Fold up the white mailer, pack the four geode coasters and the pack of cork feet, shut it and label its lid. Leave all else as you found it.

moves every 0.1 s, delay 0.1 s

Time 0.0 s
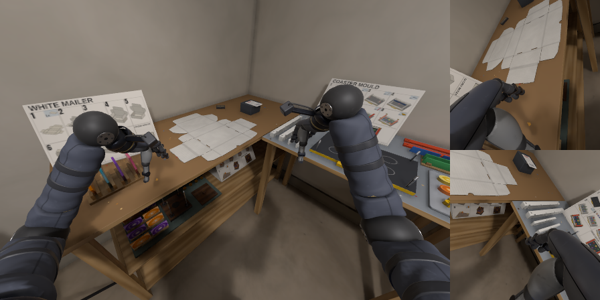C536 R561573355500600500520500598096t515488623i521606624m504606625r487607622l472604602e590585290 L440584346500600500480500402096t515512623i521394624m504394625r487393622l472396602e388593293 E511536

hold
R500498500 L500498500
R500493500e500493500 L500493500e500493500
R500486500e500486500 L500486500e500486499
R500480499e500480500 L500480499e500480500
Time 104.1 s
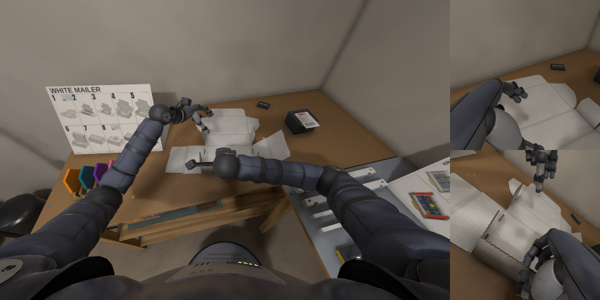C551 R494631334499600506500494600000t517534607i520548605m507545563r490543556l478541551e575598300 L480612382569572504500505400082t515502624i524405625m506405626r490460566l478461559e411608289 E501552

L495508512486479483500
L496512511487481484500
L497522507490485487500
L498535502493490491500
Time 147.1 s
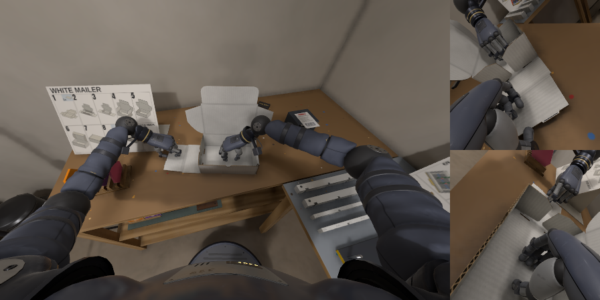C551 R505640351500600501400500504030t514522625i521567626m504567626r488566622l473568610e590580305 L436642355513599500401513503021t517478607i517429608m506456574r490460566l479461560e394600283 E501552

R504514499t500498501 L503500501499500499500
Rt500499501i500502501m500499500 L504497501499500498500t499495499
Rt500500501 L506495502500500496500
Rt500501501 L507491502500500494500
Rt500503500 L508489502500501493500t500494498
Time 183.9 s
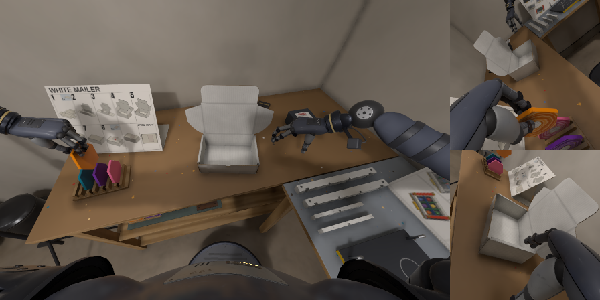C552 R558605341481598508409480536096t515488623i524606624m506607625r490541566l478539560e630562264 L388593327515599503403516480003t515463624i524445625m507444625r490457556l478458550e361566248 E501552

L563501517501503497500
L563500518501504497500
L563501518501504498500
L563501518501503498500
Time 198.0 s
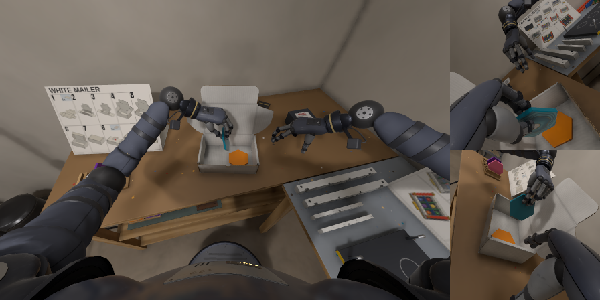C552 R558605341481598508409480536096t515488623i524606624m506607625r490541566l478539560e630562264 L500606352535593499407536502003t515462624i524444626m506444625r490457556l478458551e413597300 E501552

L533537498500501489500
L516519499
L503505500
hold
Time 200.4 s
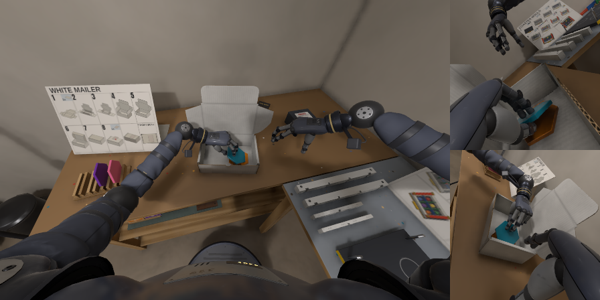C552 R558605341481598508409479536096t515488623i524606624m506607625r490541566l478539560e630562264 L505632352548588498412548503012t516467625i524442626m506439626r490457556l478458551e420610291 E501552

Lt500501500i499500500m500499500
L501506500500500505500t500501499i499498499m500498500
L502504500500500505500t500500499i500497500m500497500
L501502501501500506500t500500499i500496500m500496500
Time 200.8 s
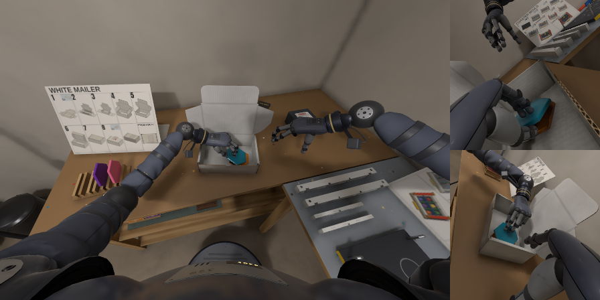C552 R558605341481598508409480536096t515488623i524606624m506607625r490541566l478539560e630562264 L505634351544590498410544503020t515473626i524440626m506437626r490457556l478458551e420610291 E501552

L499503501501500507500t500507499i500488500m500489499r500502504l501502503
L499502501500500505500t500509498i500486499m500488498r500501503l500501503
Lt500507499i500491499m500495499r500502507l500502505
Lt500502500i500498500r500500504l500501503
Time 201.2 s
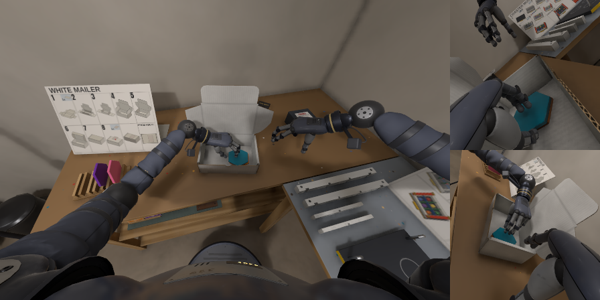C552 R558605341481598508409480536096t515488623i524606624m506607625r490541566l478539560e630562264 L504635352537593499407537503040t515480624i524426625m506425625r490459560l478460555e420608292 E501552

Lt500499500i500502500m500503500r500500504l500500503
L498495499500500501500t500498500r500500502l501500502
L491473500500500506500i500501500m500501500r500500502
L483449501500500511500r500500502l501500501
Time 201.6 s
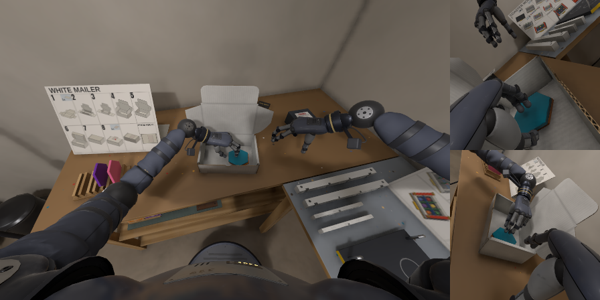C552 R558605341481598508409479536096t515488623i524606624m506607625r490541566l478539560e630562264 L503631352534594499406534503037t515479624i524428625m506428625r490459564l478461558e418606294 E501552

L478438501501499509500l500500501
L475439500500498504500r500501501
L470446499499498502500
L464455496499498502500l501500501
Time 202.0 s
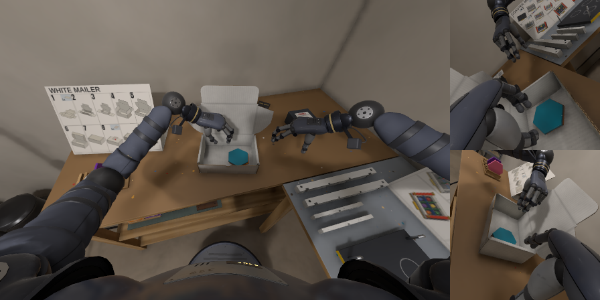C552 R558605341481598508409479536096t515488623i524606624m506607625r490541566l478539560e630562264 L493608352526597500403526501037t515479624i524428625m506428625r490459566l478461559e412597299 E501552

L457468493500497502500
L450481489500496502500
L443493486499496502500
L438501484499496501500
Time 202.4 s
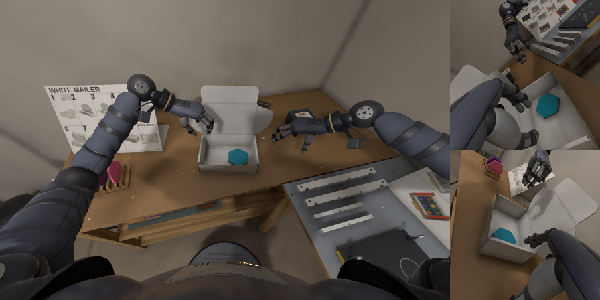C552 R558605341481598508409479536096t515488623i524606624m506607625r490541566l478539560e630562264 L473596349523597501403523496037t515479624i524428625m506428625r490460566l479461560e399591296 E501552

L436504483499496501500
L435505482499496502500
L436506482499495502500
L436506483499495502500e465482456
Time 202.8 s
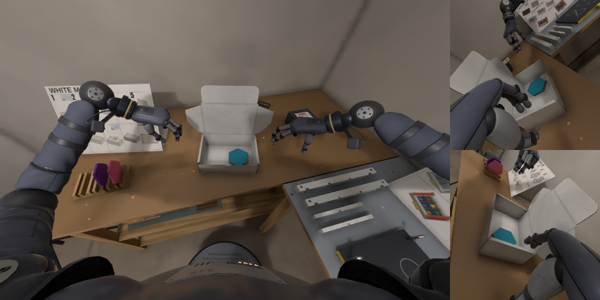C552 R558605341481598508409479536096t515488623i524606624m506607625r490541566l478539560e630562264 L446597342521598502403521489037t515479624i524428625m506428625r490460566l479461560e382589280 E501552

L436505483500496502500
L435505483500496502500
L435506483499495502500
L436506483499495502500
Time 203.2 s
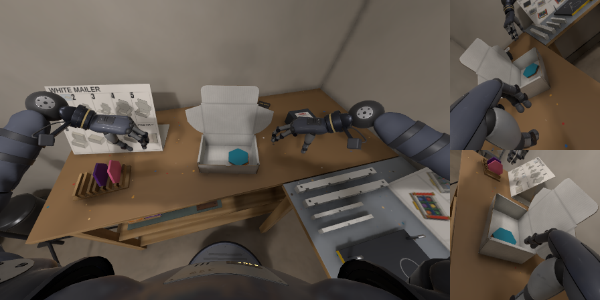C552 R558605341481598508409479536096t515488623i524606624m506607625r490541566l478539560e630562264 L418599335518598504403518482037t515479624i524428625m506428625r490460566l479461560e368580261 E501552

L436505483499496503500
L436505483499496503500
L435506483499495502500
L440506483499495502500
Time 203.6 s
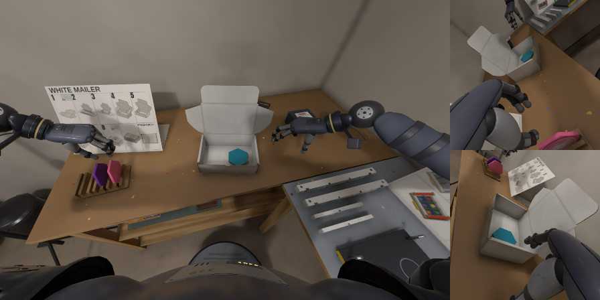C552 R558605341481598508409479536096t515488623i524606624m506607625r490541566l478539560e630562264 L386602327515599504405515475037t515479624i524428625m506428625r490460566l479461560e360567245 E501552

L462504489
L486502496
hold
L501501500
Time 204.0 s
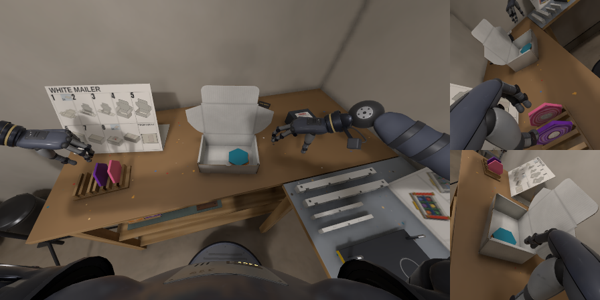C552 R558605341481598508409480536096t515488623i524606624m506607625r490541566l478539560e631562264 L377602324514599504405514472037t515479624i524428625m506428625r490460566l479461560e361567243 E501552

hold
hold
hold
L500501500
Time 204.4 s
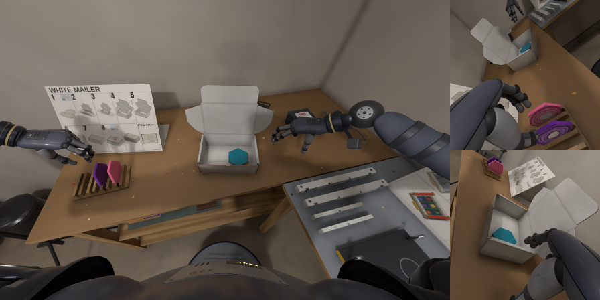C552 R558605341481598508409480536096t515488623i524606624m506607625r490541566l478539560e631562264 L377603324513599504405514472037t515479624i524428625m506428625r490460566l479461560e361567243 E501552

L500501500
hold
hold
L500513500t500495500i500504500m500504500
L500526500
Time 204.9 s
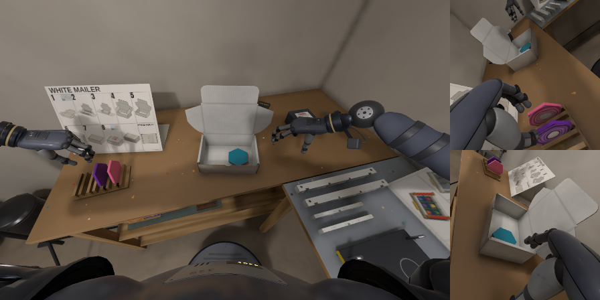C552 R558605341481598508409480536096t515488623i524606624m506607625r490541566l478539560e630562264 L376603324513599504405514472036t515479624i524428625m506428625r490460566l479461560e361568243 E501552

L501532500t500495500i500504500m500504500
L501531500t500498500i500501500m500501500
L500530500t500493498i499503499m500503499r500500499l500500499
L500527500t500498500i500501500m500501500r501500500l500501500e503509501
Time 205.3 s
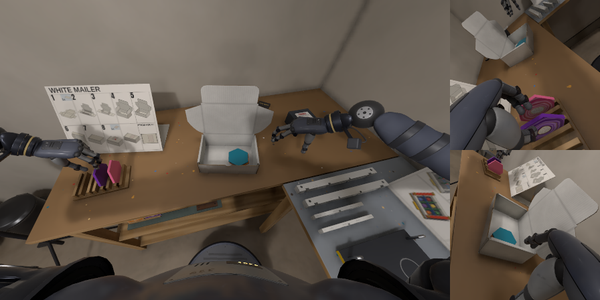C552 R558605341481598508409480536096t515488623i524606624m506607625r490541566l478539560e630562264 L377615324513599504405514472027t516474624i524432625m506432625r490460566l479461560e362573243 E501552

L501517500t500493498i500504499m500504499r500500498l500500498
L500506500t499503501i500500501m500500501r500500501l500500501
Lt500498500i500501500m500501500r499500500l501500500
Lt500504501i500499501m500499501r500500501l500500501
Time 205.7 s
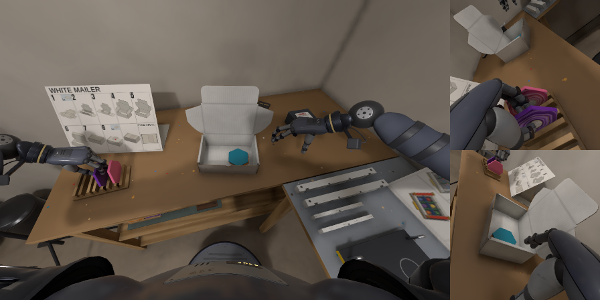C552 R558605341481598508409480536096t515488623i524606624m506607625r490541566l478539560e630562264 L377623324513599504405514472021t515470624i524434625m506435625r490460565l479461559e363576243 E501552

hold
hold
L500499500
L501498500
hold
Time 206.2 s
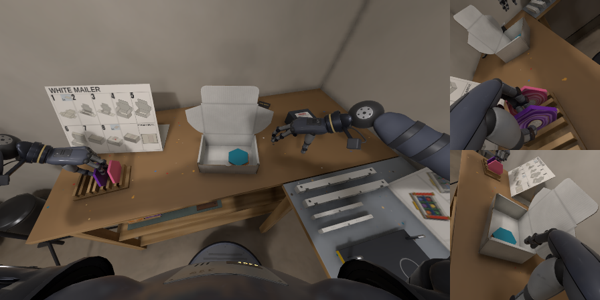C552 R558605341481598508409480536096t515488623i524606624m506607625r490541566l478539560e630562264 L377623324513599504405514472024t515472624i524434626m506434625r490460566l478461560e363576243 E501552

hold
hold
Lt500496501i500506500m500505500
hold
Lt500495500i500507500m500506500
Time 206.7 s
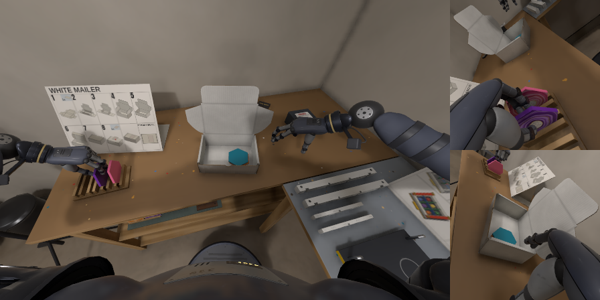C552 R558605341481598508409480536096t515488623i524606624m506607625r490541566l478539560e630562264 L377623324513599504405514472019t515471625i524437626m506437626r490460566l478461560e363576243 E501552

Lt500494500i500507500m500506500
Lt500494500i500507500m500506500
Lt500494500i500507500m500506500
Lt500499499i500502499m500506499
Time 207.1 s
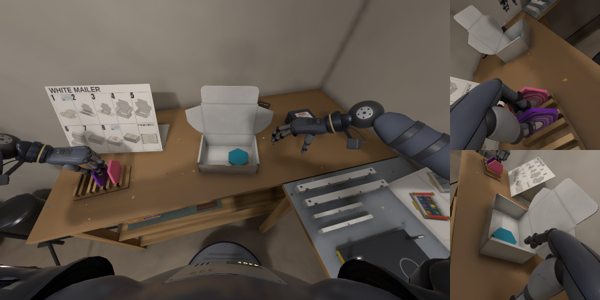C552 R558605341481598508409480536096t515488623i524606624m506607625r490541566l478539560e630562264 L377623324513599504405514472006t515465625i524444626m506444626r490460566l478461560e363576243 E501552

Lt500494498i499505498m500502499
Lt501487495i498507497m500504497r500500498l501500498
Lt502480493i498509497m499506496r500500497
L500500500t502480493m499507496r500500497l501500497
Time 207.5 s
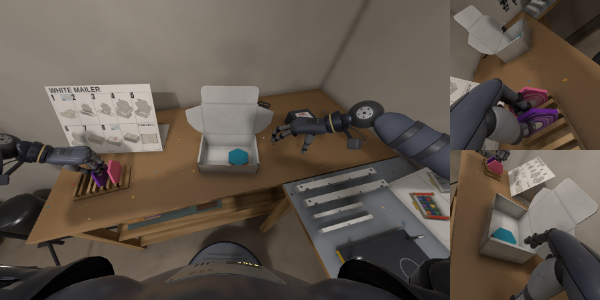C552 R558605341481598508409480536096t515488623i524606624m506607625r490541566l478539560e630562264 L377623324513599504405514472004t515464625i524446626m507445625r490460565l479461559e363576243 E501552

Li498510496r500500497
Lr500500497l501500498
Li497510496r500500497l500500498
hold
L500492500r500499497l500500498
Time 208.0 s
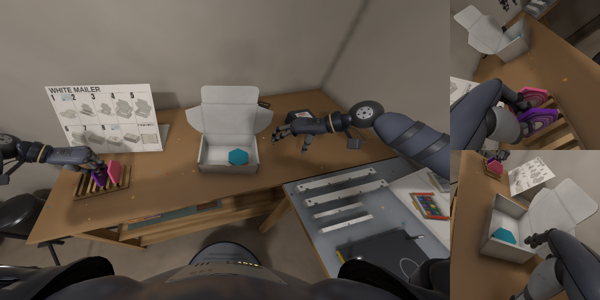C552 R558605341481598508409480536096t515488623i524606624m506607625r490541566l478539560e630562264 L377623324513599504405514472003t515464624i524446626m506445625r490460560l479461555e363576243 E501552

L500480500
L500466500r500499498l500499498
L500457500
L500453500r499499498
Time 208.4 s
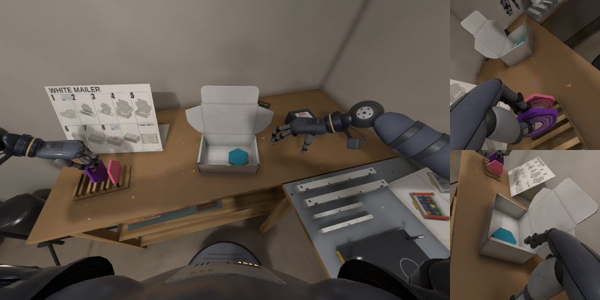C552 R558605341481598508409480536096t515488623i524606624m506607625r490541566l478539560e630562264 L377610324513599504405514472003t515463624i524446626m506445625r490459557l479460552e361571243 E501552

L501454499l500499499e495479502
L508462501e496480502
L520474505500501499500r500498499l500499499
L532486509500502499500
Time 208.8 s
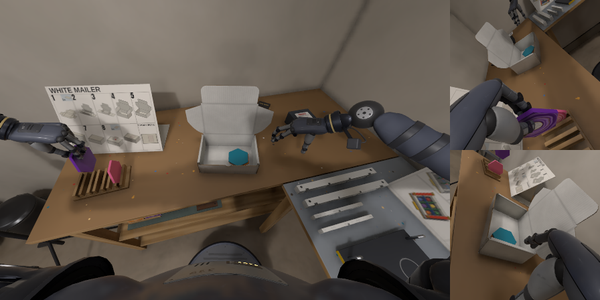C552 R558605341481598508409480536096t515488623i524606624m506607625r490541566l478539560e630562264 L381594325513599504405514473003t515463624i524446626m506445625r490458556l478459551e360563244 E501552

L539495511500503499500e498485509
Re500498500 L543499512500503498500e502507514
L550500514501504498500
L557501516501504498500
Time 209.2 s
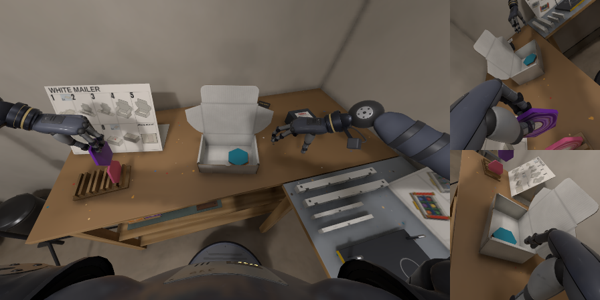C552 R558605341481598508409479536096t515488623i524606624m506607625r490541566l478539560e630562264 L400593330515599503404516478003t515463624i524446626m506445625r490457556l478458551e361565250 E501552

L561502517501504498500
L563501517501505498500
L563500517501505498500
L562501517500504498500
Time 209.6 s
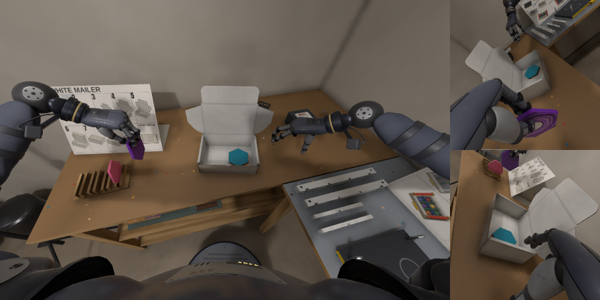C552 R558606341481598508409480536096t515488623i524606624m506607625r490541566l478539560e630562264 L423593336517598502403517484003t515463624i524446626m506445625r490457556l478458551e366576262 E501552

L561501516500504498500
L561501516501504497500
L561501516501504497500
L562501517501504498500
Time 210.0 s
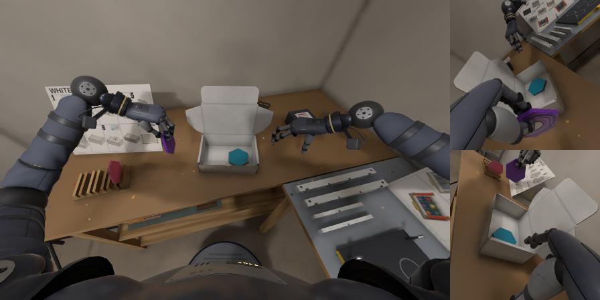C552 R558606341481598508409480536096t515488623i524606624m506607625r490541566l478539560e631562264 L450594343520598501403520490003t515463624i524446626m506445625r490457556l478458551e379585280 E501552

L562501517501505498500
L561502516501505498500
L559507514501504496500
L556513511501503494500
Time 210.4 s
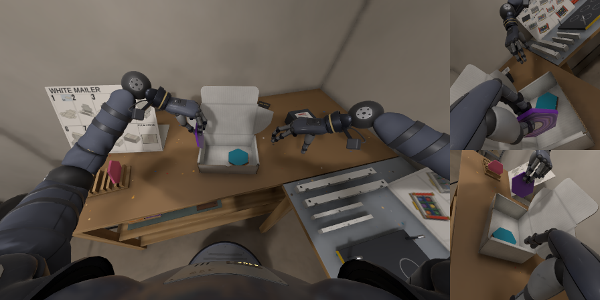C552 R558606341481598508409480536096t515488623i524606624m506607625r490541566l478539560e630562264 L480595350524597500403524498003t515463624i524446626m506445625r490457556l478458551e401589298 E501552

L552523506501503491500
L548532503500503489500
L545540500500502487500e527528492
L543544498500501486500
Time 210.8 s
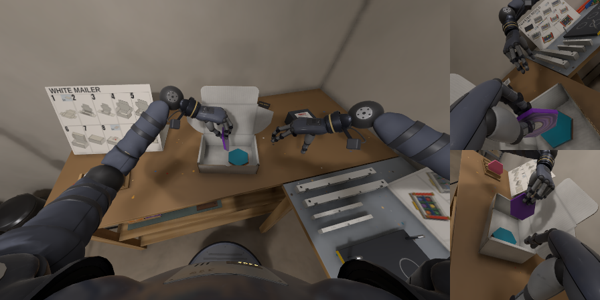C552 R558606341481598508409480536096t515488623i524606624m506607625r490541566l478539560e630562264 L500605352536593499407536502003t515463624i524446626m506445625r490457556l478458551e412596300 E501552

L530533498501501489500
L512515499
hold
L498501500500499499500
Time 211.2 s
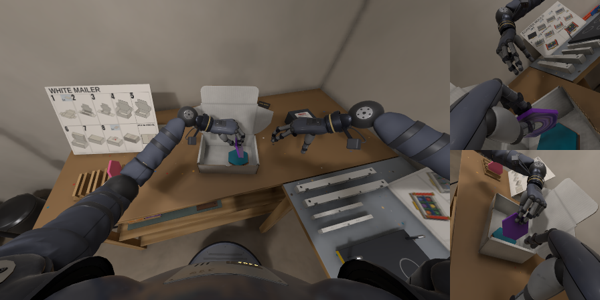C552 R558605341481598508409479536096t515488623i524606624m506607625r490541566l478539560e630562264 L511616351546589499412546504003t515463624i524446626m506445625r490457556l478458551e420604297 E501552

hold
hold
L502509500500500496500
L504522500500500491500
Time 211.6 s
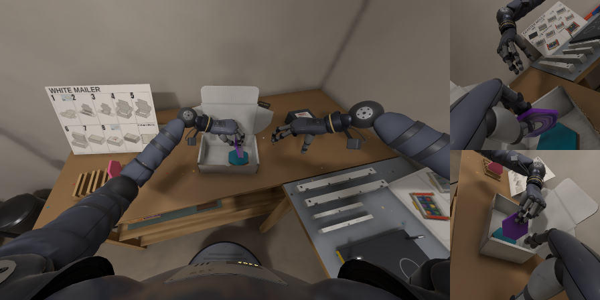C552 R558605341481598508409479536096t515488623i524606624m506607625r490541566l478539560e630562264 L511617351549587499413549503003t515463624i524446626m506445625r490457556l478458551e420606295 E501552

L501524499499500492500
L495515500500500497500
L491508500500500501500
L490508500500500503500
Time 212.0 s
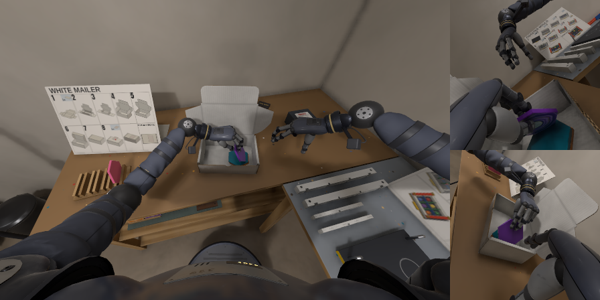C552 R558605341481598508409480536096t515488623i524606624m506607625r490541566l478539560e630562264 L511624351555584498416555503003t515464624i524446626m506445625r490457556l478458551e422610292 E501552

L489510500500500503500
L488514500500500504500
L490516500500500506500
L492517500500500508500
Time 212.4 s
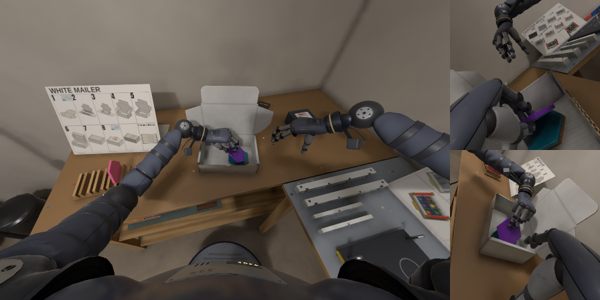C552 R558605341481598508409479536096t515488623i524606624m506607625r490541566l478539560e630562264 L506628352551586498414551503006t515466625i524446626m506445625r490457556l478458551e419610291 E501552

L494516500500500507500
hold
hold
hold
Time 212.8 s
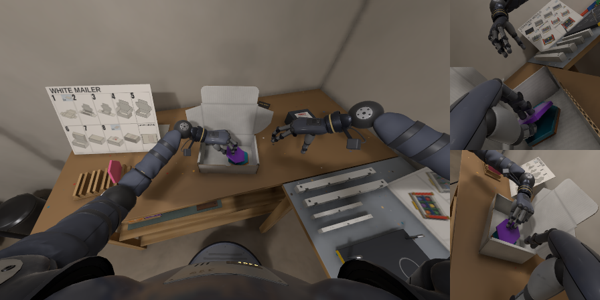C552 R558605341481598508409479536096t515488623i524606624m506607625r490541566l478539560e630562264 L504630352548587499413548503011t516468626i524444626m506442626r490457556l478458551e418609291 E501552

L500509500500500505500t501484496i498508498m500507498
L500508500500500506500t500496499i500502499m500502499
L500508500500500507500t500500499i500499500m500499500
L501507500500500506500t500500499i500498500m500498500
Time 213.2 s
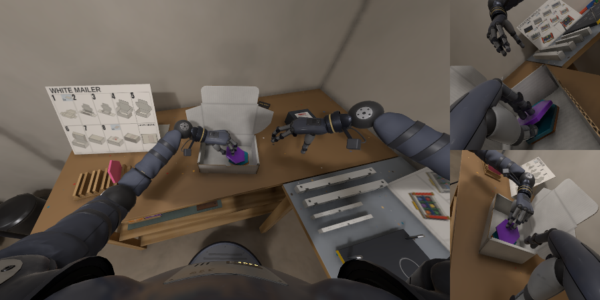C552 R558605341481598508409480536096t515488623i524606624m506607625r490541566l478539560e631562264 L504631352545589499411545503017t516474626i525443627m506440626r490457556l478458551e418609291 E501552

L501505501500500506500t500499499i500497500m500497500
L499503501500500507500t500500499i500494499m500496499r500501501l500500501
Lt500506499i499486499m500487499r500502504l501501504
L499500500500500502500t500507498i499484498m500485498l500501503
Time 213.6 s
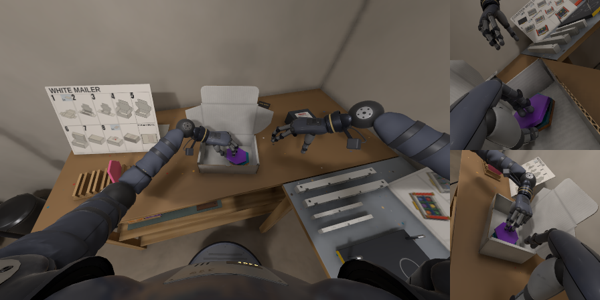C552 R558605341481598508409479536096t515488623i524606624m506607625r490541566l478539560e630562264 L504633352538592499408538503024t516475625i525437626m506436626r490457556l478459552e418608293 E501552

L500500500t500505499i499491499m500493500r500501506l501502505
Lt499500499i500499499m500501500l500500503
Li500502500r500500504l500500503
L499496500500500501500t500498500m500502500r500500502l500500502
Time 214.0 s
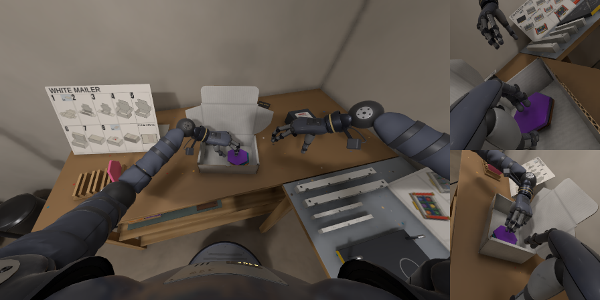C552 R558605341481598508409479536096t515488623i524606624m506607625r490541566l478539560e630562264 L504633352537593499407538503038t515480624i524427625m506427625r490459563l478460557e418607293 E501552

L491475500500500506500r500500502
L482452501500499511500i500501500
L474443501501498509500r500501501l501500501
L469447500500498505500r500501501
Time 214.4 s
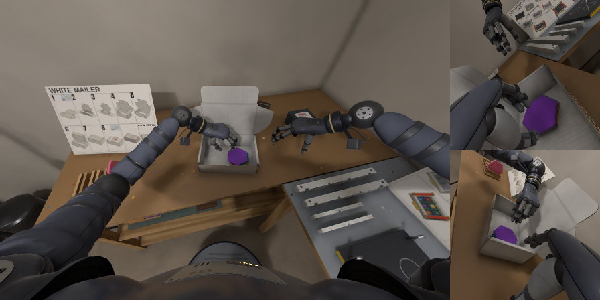C552 R558605341481598508409479536096t515488623i524606624m506607625r490541566l478539560e630562264 L498620352528596500404528502037t515479624i524427625m506428625r490459565l478460559e414602296 E501552

L463457497499498503500l501501501e472478502
L456468494499497503500
L448482490499496502500
L443492486500495501500
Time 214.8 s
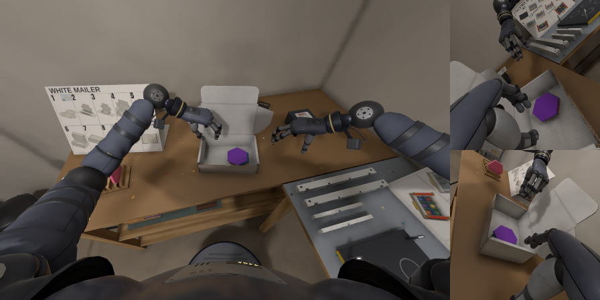C552 R558605341481598508409479536096t515488623i524606624m506607625r490541566l478539560e630562264 L481603351523597501403523498037t515479624i524428625m506428625r490460566l479461560e402593297 E501552

L440499484500495502500
L439500483499495502500
L439501484499495502500
L439501484499495502500
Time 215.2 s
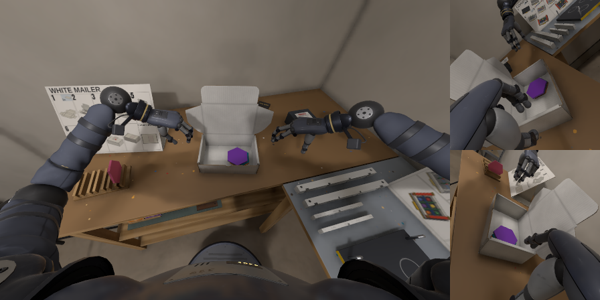C552 R558605341481598508409479536096t515488623i524606624m506607625r490541566l478539560e631562264 L454602344521598502403521490037t515479624i524428625m506428625r490460566l479461560e385590284 E501552

L439501484499496502500
L439501483499496502500
L439501483499495502500
L439501484499495502500e476470462
